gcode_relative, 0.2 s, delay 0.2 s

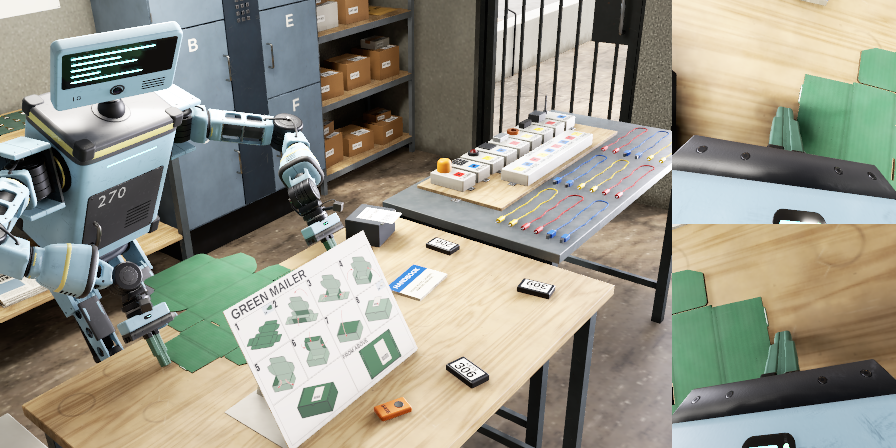R 554 -307 15, 54 -7 -84, -12 -99 1, 0. L 615 285 16, 56 -6 -83, -9 -100 1, 0. Base. Camera 1739 -1175 1021, -55 71 -44, 81 59 -5

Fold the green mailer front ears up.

T1 G91 G1 X1.7 Y8.8 Z3.0
T2 G91 G1 X-2.0 Y-7.4 Z3.0 A0.0 B0.0 C0.0 S0.1
